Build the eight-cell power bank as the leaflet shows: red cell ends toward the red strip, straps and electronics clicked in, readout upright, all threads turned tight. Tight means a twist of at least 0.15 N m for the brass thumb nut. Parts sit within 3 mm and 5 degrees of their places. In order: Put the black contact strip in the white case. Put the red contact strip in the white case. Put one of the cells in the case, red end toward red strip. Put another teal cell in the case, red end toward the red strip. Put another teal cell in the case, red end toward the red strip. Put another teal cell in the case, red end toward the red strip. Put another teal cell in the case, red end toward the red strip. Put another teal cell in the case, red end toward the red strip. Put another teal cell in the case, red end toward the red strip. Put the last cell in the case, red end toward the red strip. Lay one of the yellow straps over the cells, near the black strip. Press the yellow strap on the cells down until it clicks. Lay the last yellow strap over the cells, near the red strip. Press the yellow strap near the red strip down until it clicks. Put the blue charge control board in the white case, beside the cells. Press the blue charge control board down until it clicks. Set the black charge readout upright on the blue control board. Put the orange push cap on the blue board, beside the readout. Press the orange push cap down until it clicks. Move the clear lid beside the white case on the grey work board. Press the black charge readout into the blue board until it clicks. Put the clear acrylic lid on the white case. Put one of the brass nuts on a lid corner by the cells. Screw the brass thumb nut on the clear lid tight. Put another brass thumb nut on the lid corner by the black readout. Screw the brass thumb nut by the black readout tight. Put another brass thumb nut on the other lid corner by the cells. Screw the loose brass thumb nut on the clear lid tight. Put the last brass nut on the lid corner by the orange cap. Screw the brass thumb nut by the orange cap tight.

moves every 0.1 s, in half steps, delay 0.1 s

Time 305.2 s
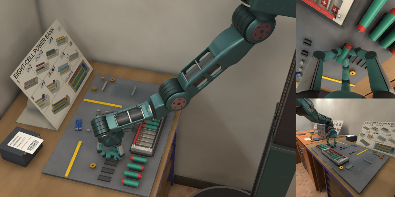C543 R464809498500600500475500403020t500479653i515509650m486508650e520733499

R497450506500508500500
R485446514500532500500t500514494
R476458524500560500500
R479478529500580500500
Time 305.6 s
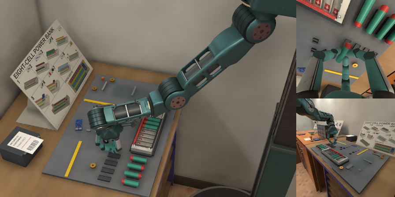C543 R462801500500600500460500408016t500478654i511507649m489507649e519732500

R493492531500590500500
R503498529500594498500
R507498528500594500500
R506496527500594500500e471454542
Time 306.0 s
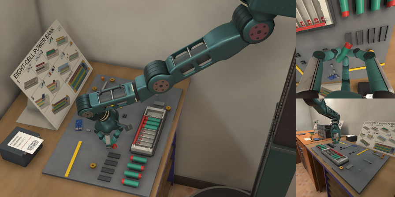C543 R460799506500600500413500451016t500478654i511506649m489507649e507718506

R506500527500594500500e478470545
R497498528500594500500e488484547
R493502527500594500500e510520546
R489500527500594500500e525546545
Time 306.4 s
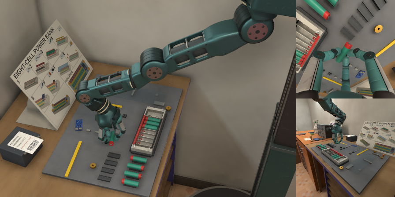C543 R461799512500600500401500517016t500478654i511506649m489507649e503712515

R492500525500594500500
R500500524500592500500
R509500528500594500500
R526500537500592500500
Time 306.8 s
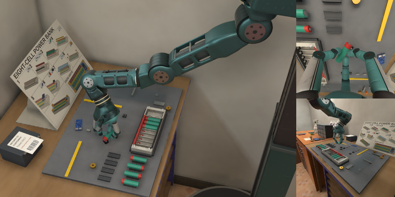C543 R460799517500600501434500575016t500478654i511506649m489507649e510724523

R539500547500592502500
R541500570500590502500
R536498589500586500500
R526498586500572500500
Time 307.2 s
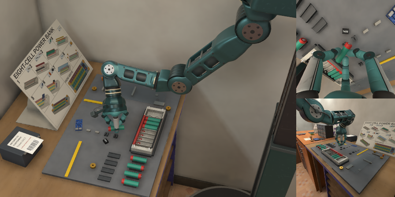C543 R467799529500600500494500600016t500478654i511506649m489507649e528741529

R517500566500554500500
R508500536500530500500
hold
hold
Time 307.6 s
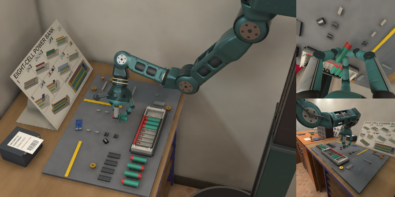C543 R470799541500600499527501596016t500478654i511506649m489507649e536745534

R500500498
hold
B491500500
B476500500
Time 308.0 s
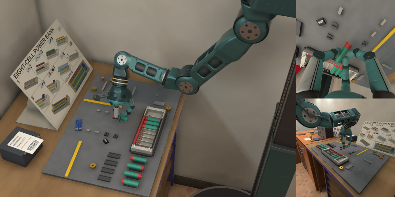C543 R470799541500600500527500596016t500478654i511506649m489507649e536746534

B460500500
B450500500
B446500500
B451500500
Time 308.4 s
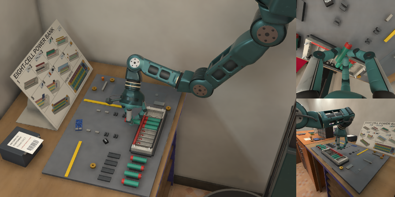C543 R486799535500600500527500596016t500478654i511506649m489507649e549745529

B464500500
B480500500
hold
hold
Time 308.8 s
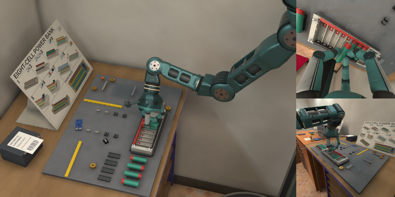C543 R500798531499600500527500596016t500478654i511506649m489507649e565746524

hold
hold
hold
hold
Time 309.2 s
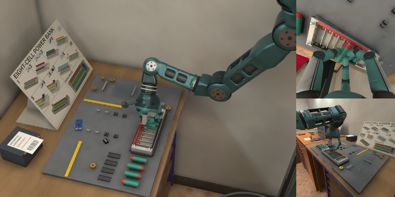C543 R498799531500600500527500596016t500478654i511506649m489507649e564746524

hold
hold
hold
hold
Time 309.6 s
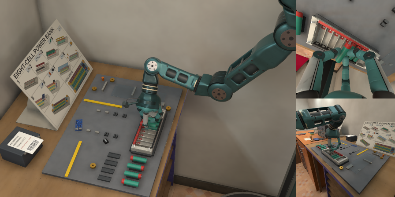C543 R498799531500600500527500596016t500478654i511506649m489507649e565746524

R502506498
R502514498
R500516500
R498510502
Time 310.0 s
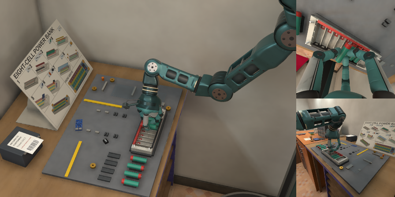C543 R499801531500600500527500596016t500478654i511506649m489507649e565746524

R498504502
hold
R502500500
hold
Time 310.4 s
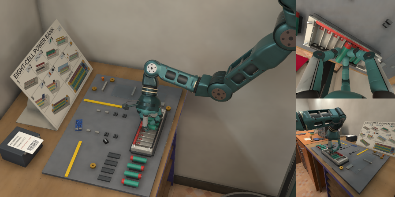C543 R498802531500600500527500596016t500478654i511506649m489507649e565746524

hold
hold
R504504501503500507500
R506508501504500515500
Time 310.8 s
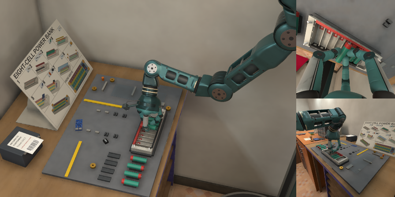C543 R498802531500600500527500596016t500478654i511506649m489507649e565746524

R508510501504500513500
R504508501503500509500
R502508500502498502500
R502510500499498496500
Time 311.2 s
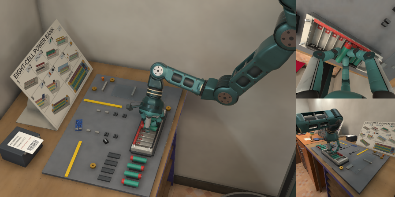C543 R499804531492600502526500596016t500478654i511506649m489507649e570749523

R500514500496500489500
R498514500496500485500
R498508500498500489500
R500502500
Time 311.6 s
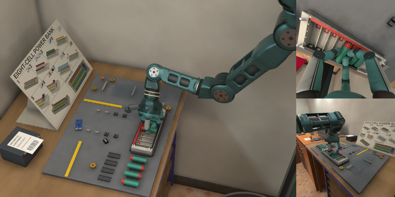C543 R499806531499600500526500597015t500478654i511506649m489506649e567747524

hold
hold
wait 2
Rt500510495i498499499m502499499
Rt500503498i505503502m495503502
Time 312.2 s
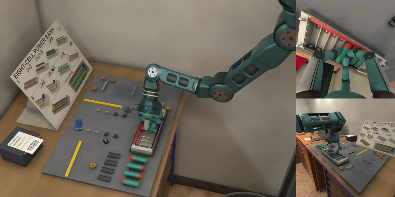C543 R499807531500600500526500597015t500478654i511506649m489506649e566746524

Rt500498499i510506503m490506503
Rt500498499i511506503m489506503
Rt500498499i511506504m488507504
Rt500499500i510506504m489506504
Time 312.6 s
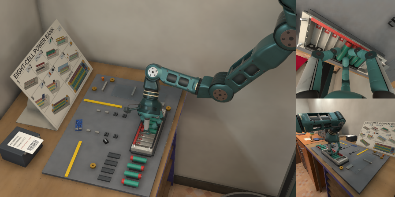C543 R499806531500600500526500597023t500476653i516509650m485509650e566746524

Ri510505503m490506503
R501502504i509505503m490506503
R500484498i509505503
R496466485
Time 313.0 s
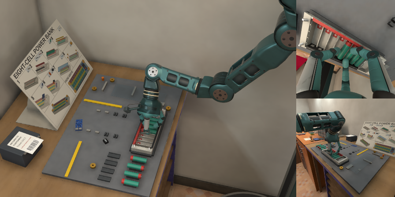C543 R499806531500600500526500597033t500475653i521512652m479512652e566746524

R484464451i500500501m501500500
R476476415i496497499m505497499
R471488394i495497498
R470496389i496498498m504498499
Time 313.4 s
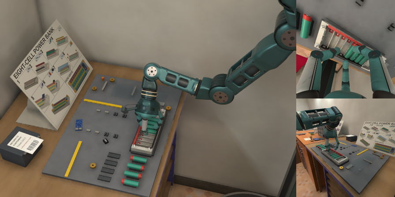C543 R497800522500600500526500597040t500475653i526515654m474515653e565746520

R468500391
R467500393
R469498393
R472498392
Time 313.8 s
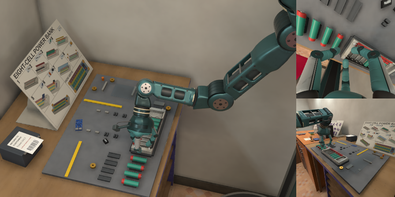C543 R490799499500600500526500597034t500475653i522513652m478513653e561745511

R469498393
R471498398
R476498415
R484500438
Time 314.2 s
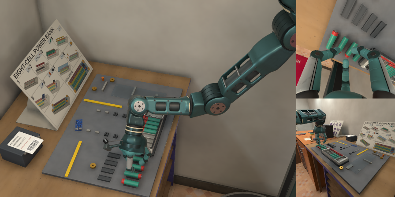C543 R484799477500600500526500597034t500475653i522513652m478513652e554740501

R491504468
R498510489
R500510500
R500506502
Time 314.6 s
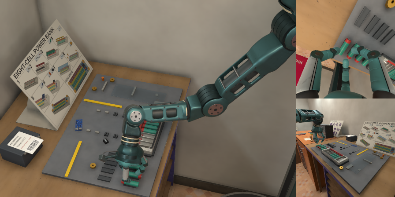C543 R482800468500600500526500597034t500475653i522513652m478513652e551737497

hold
hold
hold
R500518500500502500500
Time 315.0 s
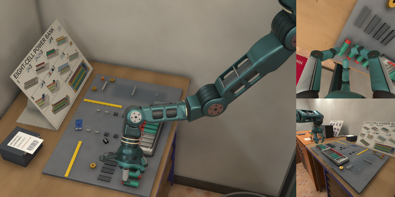C543 R482801468500600500526500597034t500475653i522513652m478513652e551737497

R500536502
R500542500500502500500
R498536500
R500522500
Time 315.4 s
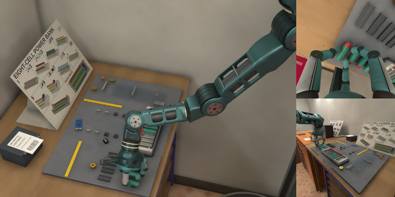C543 R482807468500600500527500596034t500475653i522513652m478513652e550736497

R500508500
hold
hold
hold
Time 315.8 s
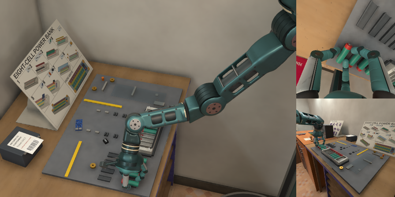C543 R482809468500600500527500596034t500475653i522513652m478513652e549736497

Rt500503500i498499501m502499500
Rt500505500i496498501m504497500
Rt500505500i496498500
Rt500504500i495497500m504497500
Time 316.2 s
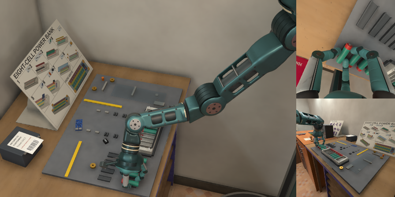C543 R482809468500600500527500596029t500478653i520512653m480512653e550736497

Rt500503499i496498499m503498499
Rt500507496i492495496m507496496
Rt500511494i488493493m512493493
Rt500512494i488493493
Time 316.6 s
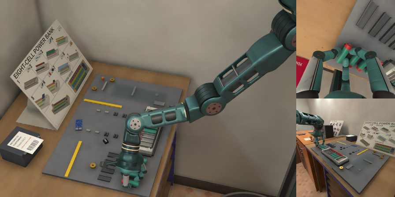C543 R482809468500600500527500596023t500479653i516509652m483510652e550736497

R500496500t500513494i490494495
R500476500t500512495i492495496m508495496
R501454506i493495497m507495497
R508448534i494495497m506495498
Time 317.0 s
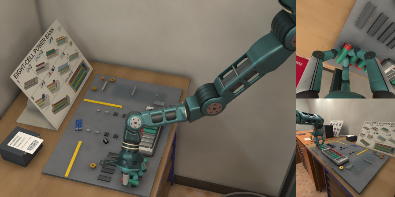C543 R482806468500600500527500596019t500478652i514508650m486508650e550736497

R519456566t500513495i494495497m505495498
R525474591i494494497m505495498
R529490602i495494497m504494497
R529500606i495494497m504494497
